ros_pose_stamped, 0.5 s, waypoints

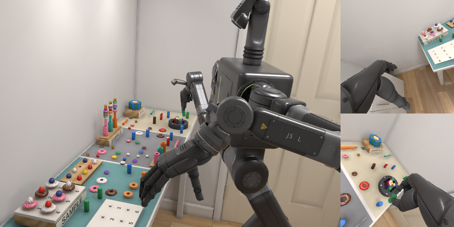R 110 -641 952, 1 0 -100, 12 -99 0, 4, tips 16 34 124, 16 60 126, 7 45 63, -10 43 56, -22 42 51. L 276 439 1113, 0 0 -100, -100 0 0, 96, tips 15 12 123, 21 -106 124, 4 -106 125, -13 -107 122, -28 -104 102. Base. Camera 354 1010 1503, -10 -94 -33, -99 8 7
right_pose: {position: {x: 0.1097, y: -0.6410, z: 0.9515}, orientation: {x: 0.998, y: 0.058, z: 0.003, w: 0.001}}
right_gripper: {position: 0.0035}
right_thumb: {thumb_x: 0.0162, thumb_y: 0.0339, thumb_z: 0.1240}
right_index: {index_x: 0.0155, index_y: 0.0600, index_z: 0.1256}
right_middle: {middle_x: 0.0067, middle_y: 0.0449, middle_z: 0.0627}
right_ring: {ring_x: -0.0098, ring_y: 0.0427, ring_z: 0.0560}
right_little: {little_x: -0.0222, little_y: 0.0420, little_z: 0.0510}
left_pose: {position: {x: 0.2756, y: 0.4391, z: 1.1127}, orientation: {x: -0.707, y: 0.707, z: 0.000, w: 0.000}}
left_gripper: {position: 0.0960}
left_thumb: {thumb_x: 0.0150, thumb_y: 0.0120, thumb_z: 0.1231}
left_index: {index_x: 0.0211, index_y: -0.1057, index_z: 0.1242}
left_middle: {middle_x: 0.0040, middle_y: -0.1062, middle_z: 0.1253}
left_ring: {ring_x: -0.0126, ring_y: -0.1069, ring_z: 0.1215}
left_little: {little_x: -0.0281, little_y: -0.1044, little_z: 0.1022}
base: {forward: 0.0000, left: 0.0000, turn_left: 0.000}

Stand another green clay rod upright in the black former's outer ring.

right_pose: {position: {x: 0.0903, y: -0.7161, z: 0.9143}, orientation: {x: 0.987, y: -0.115, z: 0.108, w: 0.022}}
right_gripper: {position: 0.0000}
right_thumb: {thumb_x: 0.0162, thumb_y: 0.0419, thumb_z: 0.1220}
right_index: {index_x: 0.0165, index_y: 0.0510, index_z: 0.1226}
right_middle: {middle_x: 0.0066, middle_y: 0.0450, middle_z: 0.0628}
right_ring: {ring_x: -0.0100, ring_y: 0.0422, ring_z: 0.0558}
right_little: {little_x: -0.0217, little_y: 0.0417, little_z: 0.0515}
left_pose: {position: {x: 0.2759, y: 0.4394, z: 1.1125}, orientation: {x: -0.707, y: 0.707, z: 0.000, w: 0.000}}
base: {forward: 0.0000, left: -0.0001, turn_left: 0.000}
